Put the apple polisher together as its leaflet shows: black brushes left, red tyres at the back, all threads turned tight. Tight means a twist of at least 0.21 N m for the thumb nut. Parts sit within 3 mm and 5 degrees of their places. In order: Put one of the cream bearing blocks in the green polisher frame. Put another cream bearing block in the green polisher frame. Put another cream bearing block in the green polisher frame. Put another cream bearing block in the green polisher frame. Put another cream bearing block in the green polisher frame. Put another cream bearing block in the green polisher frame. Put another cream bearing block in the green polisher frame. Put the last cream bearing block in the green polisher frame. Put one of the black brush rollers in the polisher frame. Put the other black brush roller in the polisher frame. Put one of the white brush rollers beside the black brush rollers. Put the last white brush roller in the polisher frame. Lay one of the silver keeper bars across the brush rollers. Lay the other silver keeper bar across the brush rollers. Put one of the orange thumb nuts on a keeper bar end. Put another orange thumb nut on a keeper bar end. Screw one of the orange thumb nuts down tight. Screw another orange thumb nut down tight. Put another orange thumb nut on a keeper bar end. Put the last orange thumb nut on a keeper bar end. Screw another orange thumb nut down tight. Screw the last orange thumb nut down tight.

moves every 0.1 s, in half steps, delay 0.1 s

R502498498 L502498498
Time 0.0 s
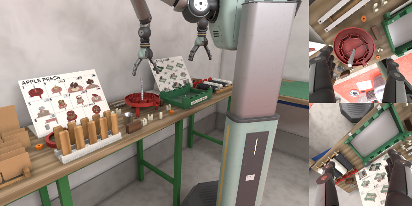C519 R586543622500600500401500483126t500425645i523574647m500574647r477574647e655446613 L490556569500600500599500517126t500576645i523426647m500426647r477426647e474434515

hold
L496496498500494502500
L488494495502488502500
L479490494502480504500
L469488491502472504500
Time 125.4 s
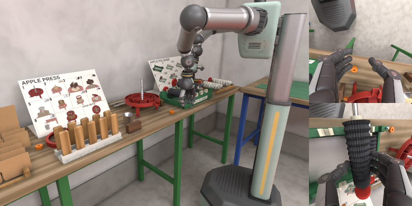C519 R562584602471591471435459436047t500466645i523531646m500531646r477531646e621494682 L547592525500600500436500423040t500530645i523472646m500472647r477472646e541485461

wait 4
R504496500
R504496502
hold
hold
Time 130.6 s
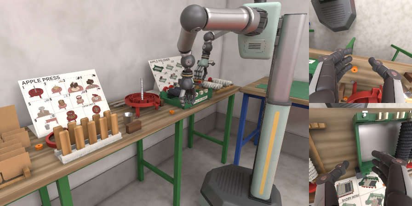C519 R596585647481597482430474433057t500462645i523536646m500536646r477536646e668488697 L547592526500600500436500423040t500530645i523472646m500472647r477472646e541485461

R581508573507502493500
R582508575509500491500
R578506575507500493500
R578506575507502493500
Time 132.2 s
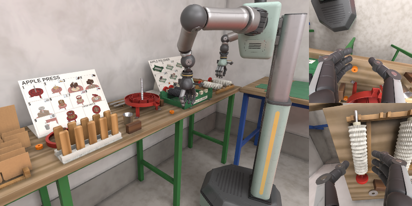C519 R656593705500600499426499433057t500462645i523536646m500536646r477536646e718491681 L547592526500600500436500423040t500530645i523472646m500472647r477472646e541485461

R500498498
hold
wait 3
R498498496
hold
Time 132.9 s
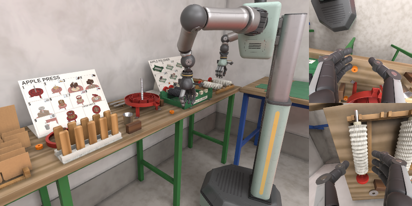C519 R656593705500600500426499433057t500462645i523536646m500536646r477536646e718491681 L547592526500600500436500423040t500530645i523472646m500472647r477472646e541485461

hold
hold
R500506498
R500514498
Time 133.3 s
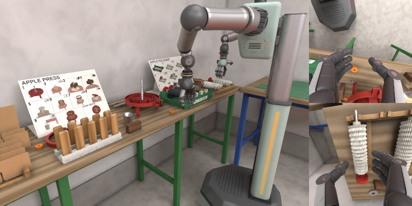C519 R655593705500600500426499433057t500462645i523536646m500536646r477536646e718491681 L547592526500600500436500423040t500530645i523472646m500472647r477472646e541485461

R502524498
R502532498500498500500
R500534498
R500530498
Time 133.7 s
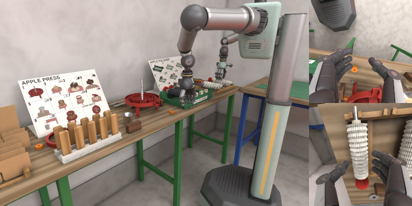C519 R655600705500600499426499432057t500462645i523536646m500536646r477536646e716491683 L547592526500600500436500423040t500530645i523472646m500472647r477472646e541485461

R500526498502500500500
R502524498t500502500i500499500m500498500r500498500
R502518498t500505500i500495500m500495500r500495500
R500510498t500508500i500492500m500492500r500492500
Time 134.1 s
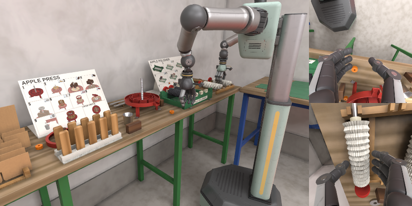C519 R655606705500600500426500432055t500463645i523535646m500536647r477536646e713491685 L547592526500600500436500423040t500530645i523472646m500472647r477472646e541485461

R500502498t500503500i500489500m500489500r500489500
Rt500503500i500501500m500499500r500499500
Rt500510498i500499499m500499499r500499499
Rt500518496i500497499m500497499r500497499
Rt500518496i500494499m500494499r500494499
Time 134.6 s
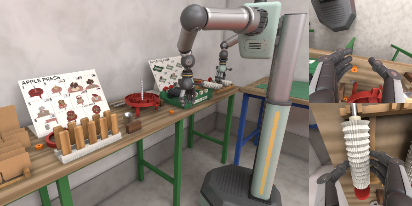C519 R655607705500600500426500432050t500464645i523531646m500531647r477531647e712491685 L547592526500600500436500423040t500530645i523472646m500472647r477472646e541485461

Rt500518496i500492499m500492499r500492499
Rm500491498r500491498
Ri500491498
hold
R500496498
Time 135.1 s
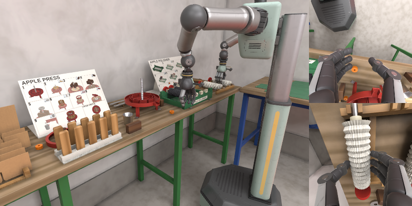C519 R655607705500600500426500432048t500466645i523531646m500531646r477531646e712491685 L547592526500600500436500423040t500530645i523472646m500472647r477472646e541485461

R500490498
R500480498
R500468498
R498450496
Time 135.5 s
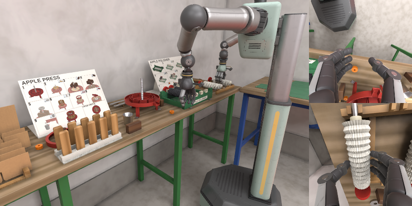C519 R655605705500600500426500432048t500466645i523531646m500531646r477531646e713491685 L547592526500600500436500423040t500530645i523472646m500472647r477472646e541485461

R495430493e520504486
R482424482498500502500e513506491
R465434470496500504500
R446452456496500504500
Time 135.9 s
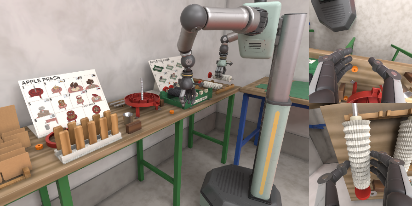C519 R653592704499600499426499432048t500466645i523531646m500531646r477531646e717491682 L547592526500600500436500423040t500530645i523472646m500472647r477472646e541485461

R429466446495498506500
R422476437493498507500
R420480435491500509500
R421480433493500509500
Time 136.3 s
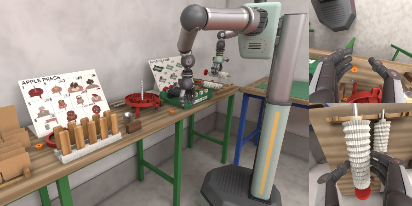C519 R639585693495600495427493432048t500466645i523531646m500531646r477531646e711490685 L547592526500600500436500423040t500530645i523472646m500472647r477472646e541485461

R421482433493498507500
R420482435493498507500
R420482437493500509500
R422482435491500509500e435490523
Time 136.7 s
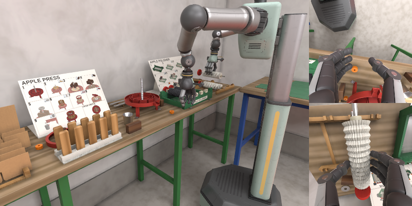C519 R620581677489599490428485432048t500466645i523531646m500531646r477531646e696489692 L547592526500600500436500423040t500530645i523472646m500472647r477472646e541485461

R423482431491498509500e429486523
R427482428493498509500e430488519
R434482422493500509500e432490511
R441482417493500509500
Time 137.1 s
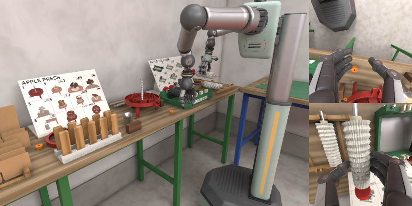C519 R603578662483597484430476433048t500466645i523531646m500531646r477531646e681486696 L547592526500600500436500423040t500530645i523472646m500472647r477472646e541485461

R445482414493498509500
R445486412491498509500
R447492412491500507500e422496500
R447498414493500507500
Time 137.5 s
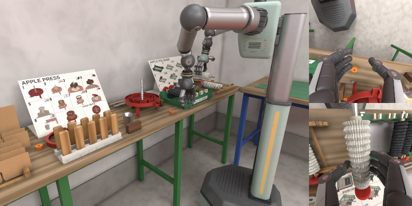C519 R591576643477595478432468434048t500466645i523531646m500531646r477531646e665486697 L547592526500600500436500423040t500530645i523472646m500472647r477472646e541485461

R447502412493498509500
R451510414493498509500
R453516416493500509500
R459524429493500507500e429522482
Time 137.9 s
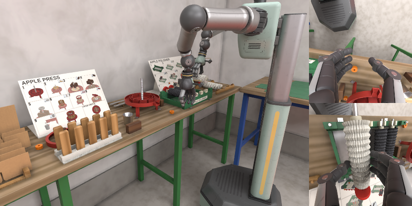C519 R581577627473593474434462435048t500466645i523531646m500531646r477531646e651488695 L547592526500600500436500423040t500530645i523472646m500472647r477472646e541485461

R468528446495500506500e443520484
R482526466496500504500
R492520481
R498508496
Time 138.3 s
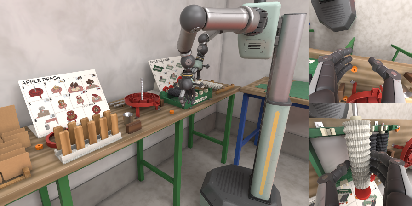C519 R573583614470591470435457437048t500466645i523531646m500531646r477531646e638493691 L547592525500600500436500423040t500530645i523472646m500472647r477472646e541485461

hold
hold
hold
hold
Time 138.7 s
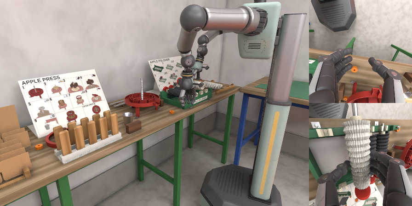C519 R573585613469590470436457437048t500466645i523531646m500531646r477531646e638494691 L547592525500600500436500423040t500530645i523472646m500472647r477472646e541485461

hold
hold
R504498500
hold
hold
R502496500
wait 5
R497498506
R491500511
R482502520
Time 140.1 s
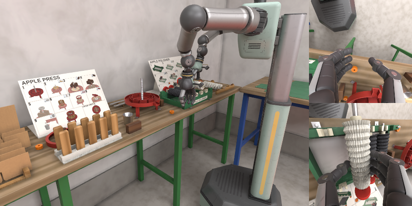C519 R572585614470590470436457437048t500466645i523531646m500531646r477531646e638494691 L547592525500600500436500423040t500530645i523472646m500472647r477472646e541485461

R477508526502500500500
R482518520
R489526511
R497530506
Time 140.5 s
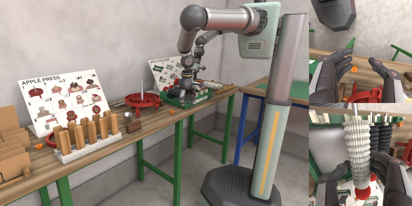C519 R567588618470591470435457437048t500466645i523531646m500531646r477531646e637496690 L547592525500600500436500423040t500530645i523472646m500472647r477472646e541485461

R502530502
R504526500
R504524498e492510495
R502518498e494506497
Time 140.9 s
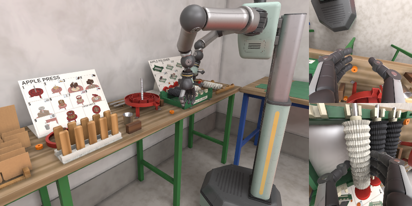C519 R567595619470591470435458437048t500466645i523531646m500531646r477531646e637499690 L547592525500600500436500423040t500530645i523472646m500472647r477472646e541485461

R502510498e496506498
R502502500e498500500
hold
hold
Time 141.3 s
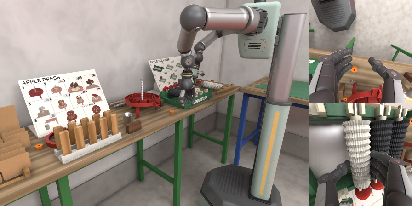C519 R567598619469590470436457437048t500466645i523531646m500531646r477531646e636500689 L547592525500600500436500423040t500530645i523472646m500472647r477472646e541485461

hold
R504500500t500509498i500496499m500496499r500496499
R502498500t500499500i500499500m500499500r500499500
Ri500501500m500501500r500501500
hold
Rt500500499i500501500m500501500r500501500
Rt500499500i500502500m500502500r500502500
Rt500498500i500503500m500503500r500503500
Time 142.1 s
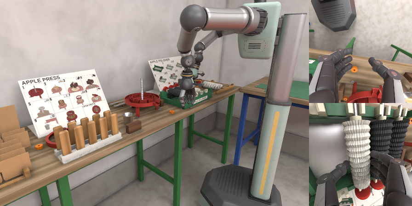C519 R567598619470590470436457437052t500463645i523533646m500533646r477533646e636500689 L547592525500600500436500423040t500530645i523472646m500472647r477472646e541485461

Rt500498500
hold
Rm500502500r500502500
Ri500501500
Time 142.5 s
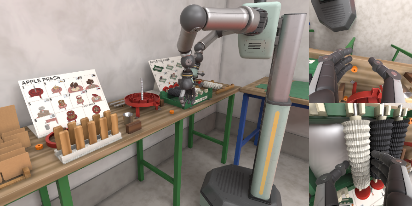C519 R567598619469590470435457437056t500462645i523535646m500535646r477535646e636500689 L547592525500600500436500423040t500530645i523472646m500472647r477472646e541485461

hold
R504496498
hold
R502490500
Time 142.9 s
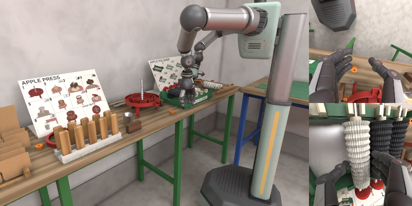C519 R567597619470591470435457437057t500462645i523536646m500536646r477536646e636500689 L547592525500600500436500423040t500530645i523472646m500472647r477472646e541485461

R502480500
R502460500
R504438500
R511430509502500498500
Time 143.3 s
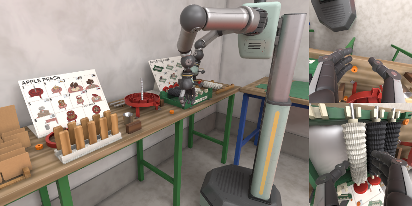C519 R567591619469590470435457437057t500462645i523536646m500536646r477536646e637497690 L547592525500600500436500423040t500530645i523472646m500472647r477472646e541485461

R524436523504500496500
R540454539505500494500
R558482555507500491500e551474516
R569500568509500489500e559478516
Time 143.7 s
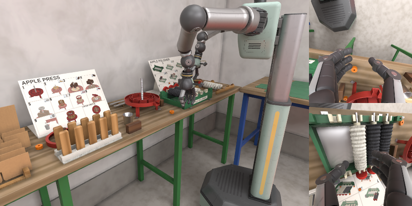C519 R573580625472592473434461435057t500462645i523536646m500536646r477536646e643490693 L547592525500600500436500423040t500530645i523472646m500472647r477472646e541485461

R575510572511502489500
R578514575511502487500
R578512575511500487500
R578512575511500487500
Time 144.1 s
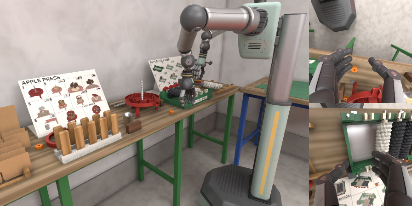C519 R589582641480596481431472433057t500461645i523536646m500536646r477536646e658487696 L547592526500600500436500423040t500530645i523472646m500472647r477472646e541485461

R578514575511502487500
R577514573511502487500
R576514575513502487500e559500496
R576514575513502487500e557498494
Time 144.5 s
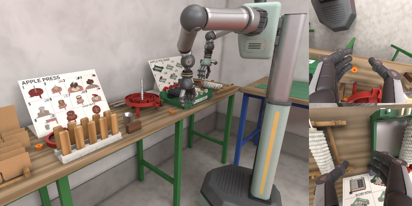C519 R606585658488599489428484432057t500461645i523536646m500536646r477536646e674488697 L547592526500600500436500423040t500530645i523472646m500472647r477472646e541485461

R575516572511502487500e555502492
R569520566509500489500e547506491
R560524557509500491500
R544522541507502493500
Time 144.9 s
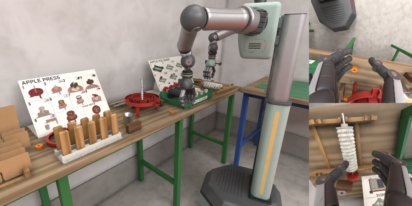C519 R621590674497600497427495432057t500461645i523536646m500536646r477536646e687488695 L547592526500600500436500423040t500530645i523472646m500472647r477472646e541485461

R527520525505502494500
R515514512
hold
R502498498502500500500
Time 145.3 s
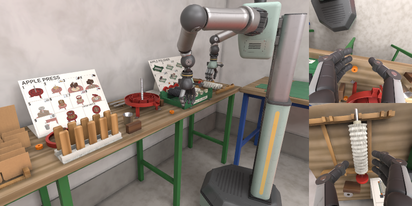C519 R626594679500600500426499433057t500461645i523536646m500536646r477536646e691489694 L547592526500600500436500423040t500530645i523472646m500472647r477472646e541485461

hold
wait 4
R500500498
hold
R500498498
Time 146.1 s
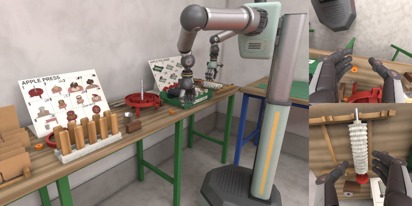C519 R626593679500600500426500433057t500461645i523536646m500536646r477536646e691490694 L547592526500600500436500423040t500530645i523472646m500472647r477472646e541485461

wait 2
R502506498
R502514498
R502524498
R504532498
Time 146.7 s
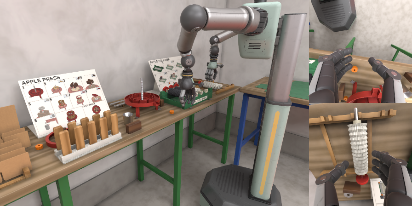C519 R626596679500600500426500433057t500461645i523536646m500536646r477536646e690490694 L547592526500600500436500423040t500530645i523472646m500472647r477472646e541485461

R502534498500500500500
R502530498
R502526498
R502524498t500502500i500499500m500498500r500498500
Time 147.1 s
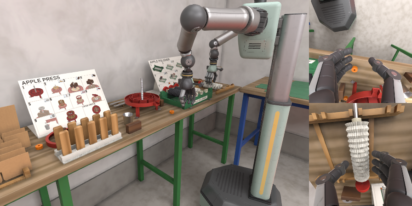C519 R626602679500600500426500433057t500461645i523536646m500536646r477536646e687491695 L547592526500600500436500423040t500530645i523472646m500472647r477472646e541485461

R502518498t500505500i500495500m500495500r500495500
R502510498t500508500i500492500m500492500r500492500
Rt500511500i500489500m500490500r500490500
Rt500502500i500500501m500499500r500499500
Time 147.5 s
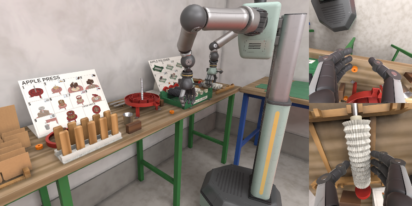C519 R626606679500600500426500433049t500465645i523532646m500532646r477532646e686492695 L547592526500600500436500423040t500530645i523472646m500472647r477472646e541485461

Rt500509498i500498499m500498499r500498499
Rt500515497i500495499m500495499r500495499
Rt500517496i500493499m500493499r500493499
Rt500517496i500491498m500491498r500491498
Rt500517496i500490498m500490498r500490498
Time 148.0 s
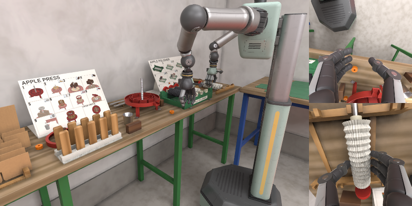C519 R627606679500600500426500433048t500467645i523532647m500532647r477532647e686492695 L547592526500600500436500423040t500530645i523472646m500472647r477472646e541485461

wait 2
R500496498
R500492498
R500482498
R500468498
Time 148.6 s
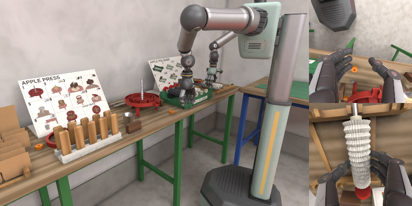C519 R627606679500600500426500433047t500467645i523531646m500531646r477532646e686492695 L547592526500600500436500423040t500530645i523472646m500472647r477472646e541485461

R500448496
R497426494
R486422480498500504500
R472428463493500505500
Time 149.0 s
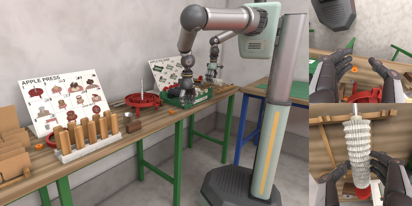C519 R626594678499600500426499433047t500467645i523531646m500531646r477532646e690490694 L547592526500600500436500423040t500530645i523472646m500472647r477472646e541485461

R458444443491498507500
R443458430491498511500e459486512
R438468423489498513500e450486513
R436468419487498513500e449488511
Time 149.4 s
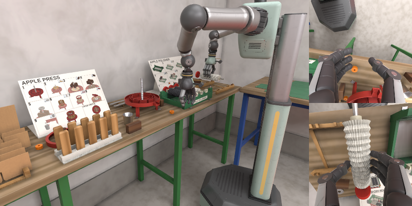C519 R616583666492600493427490432047t500467645i523531646m500531646r477532646e687488695 L547592526500600500436500423040t500530645i523472646m500472647r477472646e541485461

R439470417486498515500e447490506
R437470415488498515500e441490506
R436474419488498515500e433492503
R436480419487498513500
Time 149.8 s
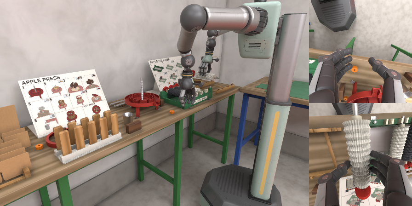C519 R602578647483597484430477433047t500467645i523531646m500531646r477531646e675485696 L547592526500600500436500423040t500530645i523472646m500472647r477472646e541485461

R438492421487498513500
R442508423489498513500
R451524434489500513500
R463534450491500509500e452522495
